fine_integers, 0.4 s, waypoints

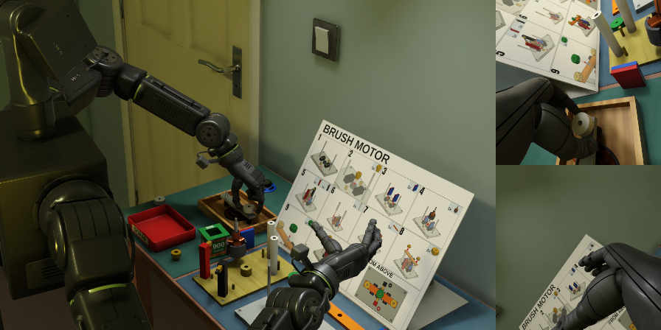R 505 -220 249, 43 89 16, 90 -43 1, 81, tips 13 -10 103, 18 89 104, 3 90 105, -11 90 102, -24 88 86. L 536 209 54, -2 2 -100, -66 75 3, 22, tips 13 -15 105, 12 -63 105, 5 -37 62, -9 -34 55, -18 -33 49. Base. Camera -99 -1059 884, 40 80 -45, 90 -45 0
50541,-22048,24940,-13778,-8768,-16328,8060,1252,-1035,10329,1775,8899,10427,330,8962,10528,-1055,8990,10218,-2364,8785,8575,53636,20878,5398,11143,-29301,-405,2191,1293,-1538,10454,1227,-6318,10546,539,-3659,6220,-864,-3427,5500,-1831,-3322,4885,0,0,0

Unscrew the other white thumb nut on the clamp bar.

50530,-22033,24965,-13790,-8779,-16321,8060,1252,-1034,10329,1776,8898,10428,330,8961,10529,-1056,8989,10218,-2364,8784,8576,53793,20732,5598,-2506,-31309,-55,2157,1276,-1524,10454,1221,-6289,10542,521,-3667,6220,-867,-3426,5509,-1771,-3324,4942,-4,9,4
